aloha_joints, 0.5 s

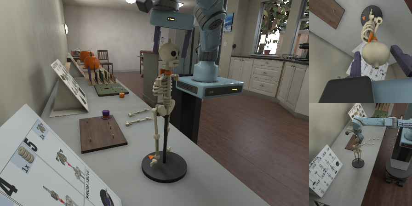R joints 37 66 -60 30 8 116 117, 502 -541 357, -8 -10 -99, 62 77 -13, 62. Torso joints 573. Camera 931 -744 363, -86 40 -31, 41 91 2
[0.642, 1.151, -1.052, 0.517, 0.137, 2.021, 2.048, 0.86, 0.573]

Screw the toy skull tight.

[0.664, 1.125, -0.882, 0.507, 0.117, 1.885, 1.424, 0.86, 0.573]
